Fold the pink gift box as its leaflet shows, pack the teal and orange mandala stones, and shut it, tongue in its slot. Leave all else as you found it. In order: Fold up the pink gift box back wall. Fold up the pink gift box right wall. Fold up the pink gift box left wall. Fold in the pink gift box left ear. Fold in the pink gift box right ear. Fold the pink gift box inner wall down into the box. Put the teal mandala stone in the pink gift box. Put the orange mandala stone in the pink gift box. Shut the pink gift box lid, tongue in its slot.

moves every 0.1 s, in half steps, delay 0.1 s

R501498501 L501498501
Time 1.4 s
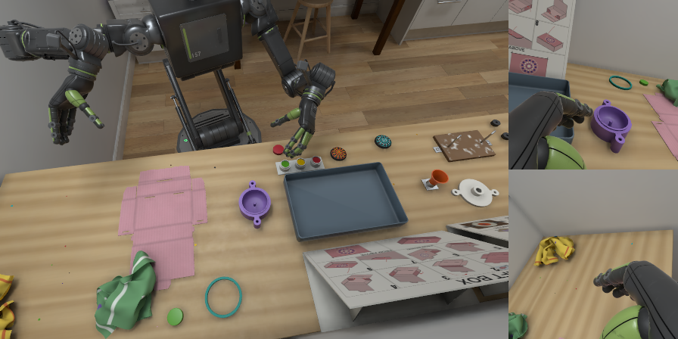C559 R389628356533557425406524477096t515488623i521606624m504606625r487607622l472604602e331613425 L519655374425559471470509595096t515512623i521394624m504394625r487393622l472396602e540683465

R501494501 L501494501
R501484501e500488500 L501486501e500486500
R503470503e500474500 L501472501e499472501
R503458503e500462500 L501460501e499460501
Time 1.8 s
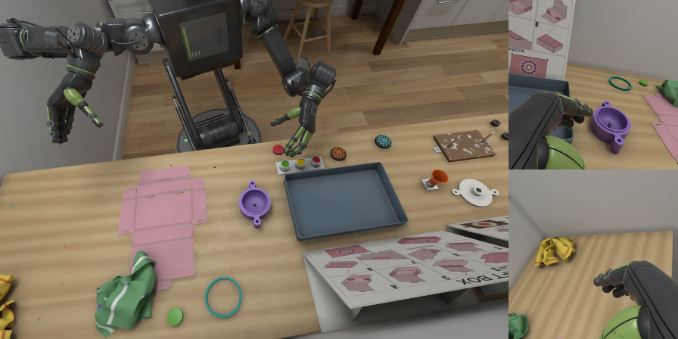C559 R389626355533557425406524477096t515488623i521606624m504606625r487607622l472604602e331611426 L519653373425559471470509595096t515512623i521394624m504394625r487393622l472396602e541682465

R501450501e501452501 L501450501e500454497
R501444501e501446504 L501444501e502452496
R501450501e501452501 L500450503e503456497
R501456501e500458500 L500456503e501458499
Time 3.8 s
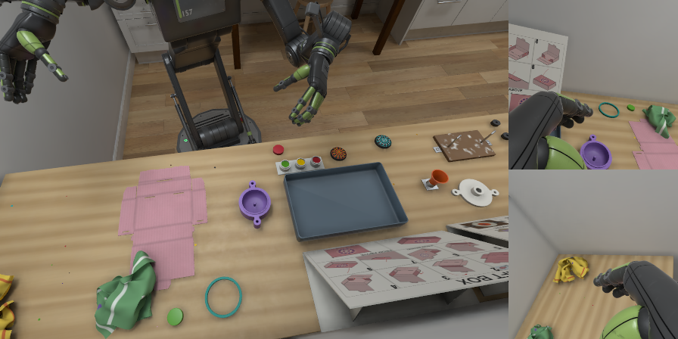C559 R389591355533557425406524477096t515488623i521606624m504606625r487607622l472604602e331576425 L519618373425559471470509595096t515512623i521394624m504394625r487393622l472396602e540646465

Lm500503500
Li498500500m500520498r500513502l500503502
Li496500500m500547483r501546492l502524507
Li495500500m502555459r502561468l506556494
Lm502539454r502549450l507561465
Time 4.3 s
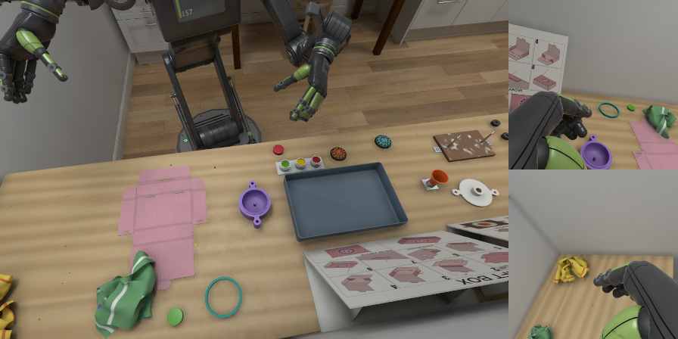C559 R389591355533557425406524477096t515488623i521606624m504606625r487607622l472604602e331576425 L519618373425559471470509595091t515512623i519394624m504418622r488412623l472403606e541646465

Li498500500m502515468r502521458l504537454
Ll501509465
Lm500500496l500500488
Lr500500495l501499495
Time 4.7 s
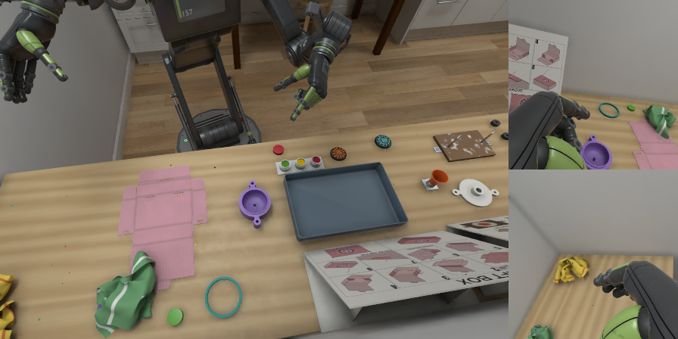C559 R389591355533557425406524477096t515488623i521606624m504606625r487607622l472604602e331576425 L519618373425559471470509595071t515512623i516395624m506456576r490460572l478462565e541646465

Rm500497500 Lm500500499
Ri498500500m500480498r500487501l500497502 Lr500499497
Ri496500500m501453483r500460494l502476507
Ri495500500m502444459r502439468l506444494 Lr500500499
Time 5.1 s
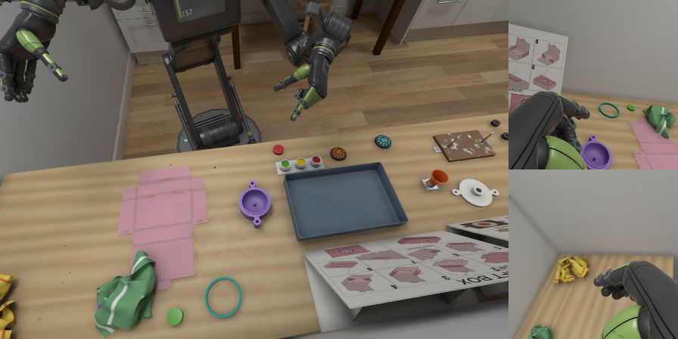C559 R389591355533557425406524477096t515488623i520606624m504593624r487598622l472602604e331576425 L519618373425559471470509595072t515512623i515395624m506456574r490460567l479461560e541646465

Rm502461454r503450451l507439465
Ri498500500m501485468r502476457l504463454
Rr501495478l501491465
Rm500500496l500500488
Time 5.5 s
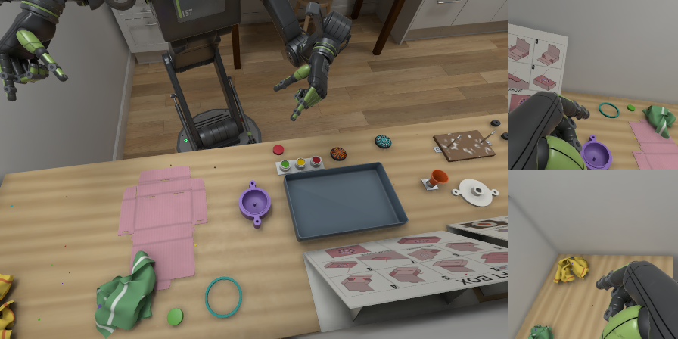C559 R389591355533557425406524477071t515488623i516605624m506544577r490540573l478538568e331576425 L519618373425559471470509595072t515512623i515395624m506456574r490460566l479461560e541646465

Rr500500495l501501495
Rr500501496
R506502503500498497500r500500498
R511510500504496493500r500500499
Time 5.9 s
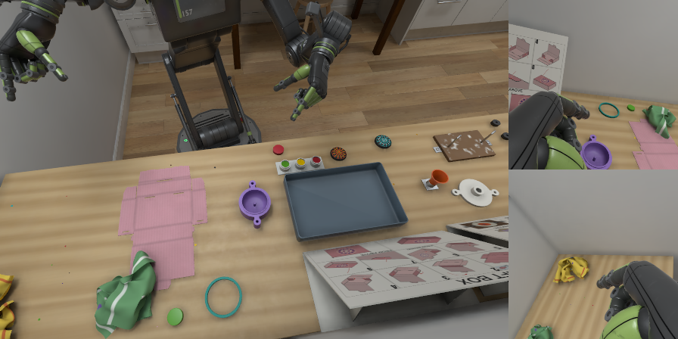C559 R389591355533557425406524477072t515488623i515605624m506544574r490540567l479539560e331576425 L519618373425559471470509595072t515512623i515395624m506456574r490460566l479461560e541646465

R518518499507492490500r500500499
R526524498510490485500e499516496
R534532498512488478500e499522496
R542536498513486473500e497526494
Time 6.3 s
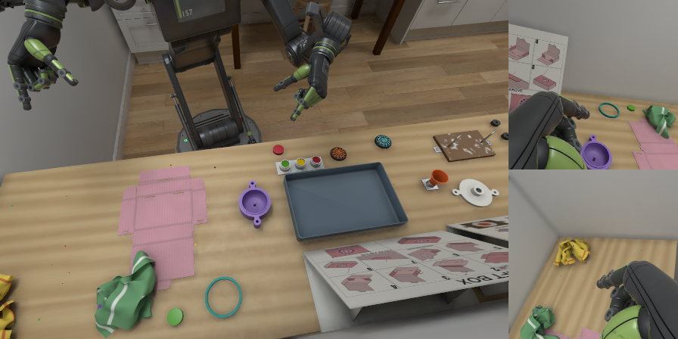C559 R394596355543558431410534473072t515488623i515606624m506544574r490540566l479539560e331578424 L519618373425559471470509595072t515512623i515395624m506456574r490460566l479461560e541646465

R552538500515482469500e502532490
R561540503518480464500e500542489
R569542506521478458500e500546486
R580536509521478452500e506546483
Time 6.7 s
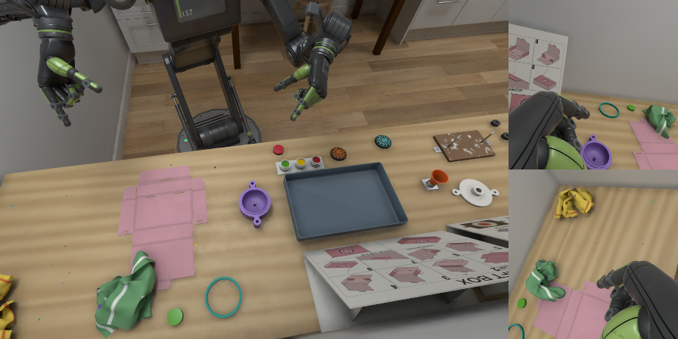C559 R406605355565552445426559468072t515488623i515606624m506544574r490540566l479539560e331585423 L519618373425559471470509595072t515512623i515395624m506456574r490460566l479461560e541646465

R589530512523478448500
R594522515524480441500e512552483
R599510517527480436500e512556483
R601498520529482431500e519558479
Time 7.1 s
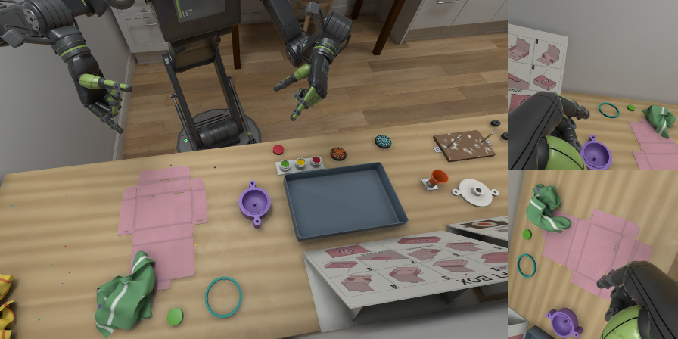C559 R426610358589528464461588473072t515488623i515606624m506544574r490540566l479539560e332596419 L519618373425559471470509595072t515512623i515395624m506456574r490460566l479461560e541646465

R600484518530484427500e523562478
R596472514532488423500e527562480
R589462507535492420500e532562478
R578454498539496419500e539562477
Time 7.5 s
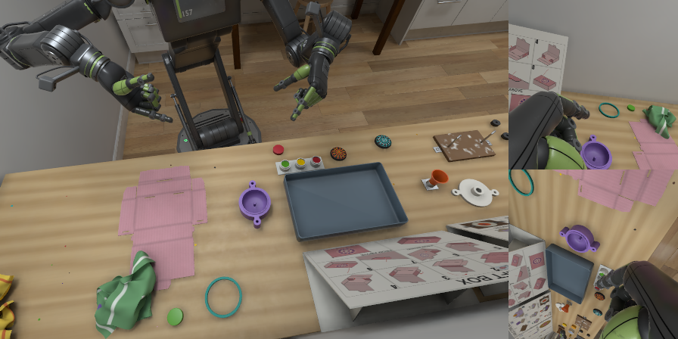C559 R448605362595484475515599494072t515488623i515606624m506544574r490540566l479539560e337609415 L519618373425559471470509595072t515512623i515395624m506456574r490460566l479461560e541646465

R568452488545500419500e544564477
R560456476549506421500e552562476
R552466465552510424500e557560476
R547480453556514428500e563558476
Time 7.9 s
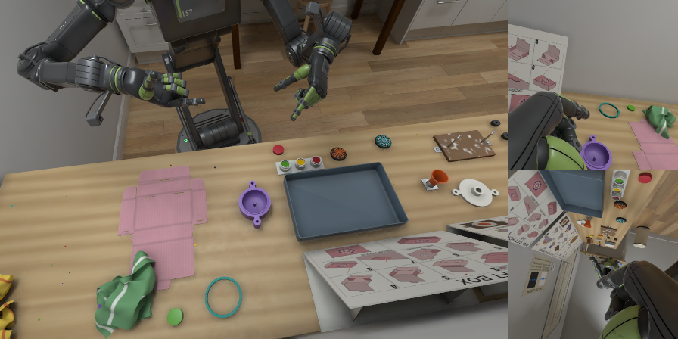C559 R461594357572444460567570523072t515488623i515606624m506544574r490540566l479539560e347622409 L519618373425560471470509595072t515512623i515395624m506456574r490460566l479461560e541646465

R544500445561518434500e569556476
R545524443567520442500
R550548445569522451500
R555568453572522460500
